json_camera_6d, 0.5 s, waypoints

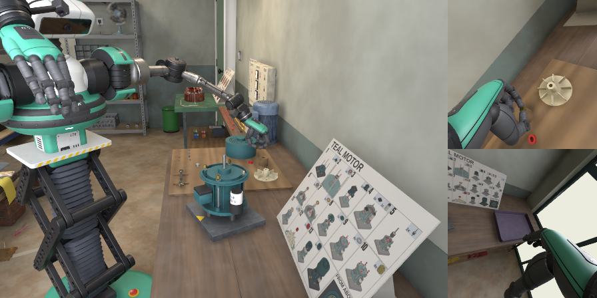R -312 -86 557, 0 94 35, 80 21 -56, 96, tips 15 -12 123, 21 106 124, 4 106 125, -13 107 122, -28 104 102. L 143 2 1266, 1 94 34, -97 -8 24, 0, tips 18 -36 106, 19 -57 108, 7 -45 63, -10 -43 56, -22 -42 51. Base. Camera 539, 0 -94 -35
{"right": {"position": [-0.312, -0.086, 0.557], "rotation": [0.599, -0.278, 0.751, 0.801, 0.213, -0.560], "gripper": 0.096, "thumb": [0.015, -0.012, 0.123], "index": [0.021, 0.106, 0.124], "middle": [0.004, 0.106, 0.125], "ring": [-0.013, 0.107, 0.122], "little": [-0.028, 0.104, 0.102]}, "left": {"position": [0.143, 0.002, 1.266], "rotation": [-0.249, 0.335, -0.909, -0.968, -0.079, 0.236], "gripper": 0.000, "thumb": [0.018, -0.036, 0.106], "index": [0.019, -0.057, 0.108], "middle": [0.007, -0.045, 0.063], "ring": [-0.010, -0.043, 0.056], "little": [-0.022, -0.042, 0.051]}, "base": [0.000, 0.000, 0.000]}

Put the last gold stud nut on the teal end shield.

{"right": {"position": [-0.312, -0.086, 0.557], "rotation": [0.599, -0.279, 0.751, 0.801, 0.212, -0.560], "gripper": 0.096, "thumb": [0.015, -0.012, 0.123], "index": [0.021, 0.106, 0.124], "middle": [0.004, 0.106, 0.125], "ring": [-0.013, 0.107, 0.122], "little": [-0.028, 0.104, 0.102]}, "left": {"position": [0.107, 0.027, 1.083], "rotation": [-0.640, 0.268, -0.720, -0.768, -0.195, 0.610], "gripper": 0.000, "thumb": [0.018, -0.040, 0.104], "index": [0.020, -0.051, 0.105], "middle": [0.007, -0.045, 0.063], "ring": [-0.010, -0.043, 0.055], "little": [-0.022, -0.042, 0.051]}, "base": [0.000, 0.000, 0.000]}
